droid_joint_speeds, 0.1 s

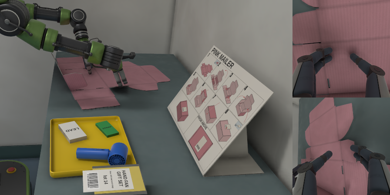R joints 9 19 57 76 -80 56, 638 -131 76, 39 48 -78, 5 -86 -50, 49, tips 0 -31 146, 12 31 147, -12 39 148. L joints -6 8 77 39 -75 78, 547 108 22, 23 2 -97, -10 -99 -5, 44, tips 0 31 145, 12 -30 146, -12 -30 147. Torso joints 738. Base. Camera 294 -1363 584, 32 85 -43, 94 -32 9

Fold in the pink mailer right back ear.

[0.00, 0.01, -0.01, 0.00, 0.00, 0.00, 0.74, 0.000, 0.000, 0.000, 0.000, 0.000, 0.000, 0.000, -0.010, -0.002, 0.00, 0.00, -0.01, 0.00, 0.00, 0.00, 0.62, 0.000, 0.000, 0.000, 0.000, 0.000, 0.000, 0.000, 0.000, 0.000, 0.000, 0.000, 0.000, 0.00]
